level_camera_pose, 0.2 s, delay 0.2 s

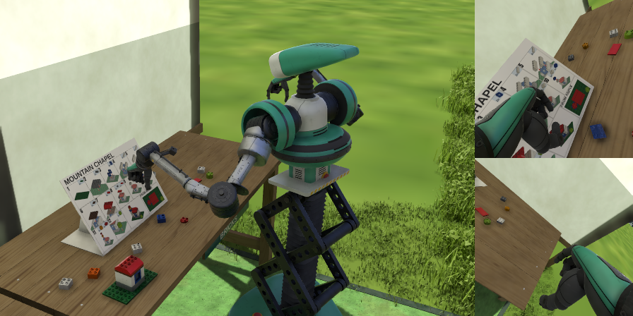R 216 705 2169, 0 100 0, -93 0 36, 49, tips 15 3 124, 15 91 125, 7 44 74, -10 40 66, -22 39 59. L -331 869 1544, 0 100 0, 52 0 -85, 13, tips 17 -27 107, 17 -67 107, 6 -44 74, -10 -40 66, -21 -39 60. Base. Camera 1798, 1 43 90, 100 -3 0
R554676792500600500407500536049t500500500i500500500m500500500r500500500l500500500 L417717636500600500552500415013t500500500i500500500m500500500r500500500l500500500 B500500500

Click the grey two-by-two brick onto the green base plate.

L419717639500600500554500416013l499500500
